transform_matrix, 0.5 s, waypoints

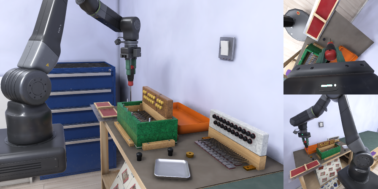R 504 277 211, 0 0 -100, 78 62 0, 31. Base. Camera 161 -893 387, 32 92 -23, 95 -32 1
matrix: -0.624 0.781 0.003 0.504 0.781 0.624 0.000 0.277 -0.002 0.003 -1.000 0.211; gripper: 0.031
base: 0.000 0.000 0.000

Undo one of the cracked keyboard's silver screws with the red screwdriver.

matrix: 0.228 0.974 0.002 0.503 0.974 -0.228 -0.004 0.254 -0.003 0.002 -1.000 0.246; gripper: 0.000
